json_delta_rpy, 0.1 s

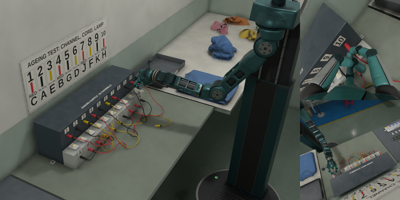R 196 -655 935, -8 -78 -62, -29 62 -73, 14, tips 0 29 105, 7 4 149, -7 4 149. Base. Camera 1710 465 2009, -70 -47 -53, -57 82 3

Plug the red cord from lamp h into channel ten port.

{"arm": {"grip": 0.07, "index": {"index_x": 10.5, "index_y": 6.0, "index_z": 5.9}, "middle": {"middle_x": -10.0, "middle_y": 5.7, "middle_z": 5.4}}}
